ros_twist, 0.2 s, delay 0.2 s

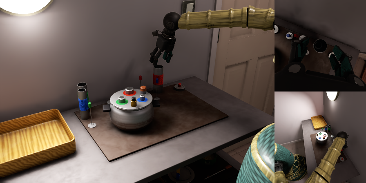R 876 -332 199, 36 -4 -93, -12 -99 0, 75. Base. Camera -68 653 702, 67 -59 -45, -66 -75 -2

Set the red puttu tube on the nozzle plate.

twist: {linear: {x: 0.001, y: -0.005, z: -0.115}, angular: {x: 0.00, y: 0.00, z: 0.00}}
gripper: {position: 0.075}
cmd_vel: {linear: {x: 0.000, y: 0.000}, angular: {z: 0.00}}
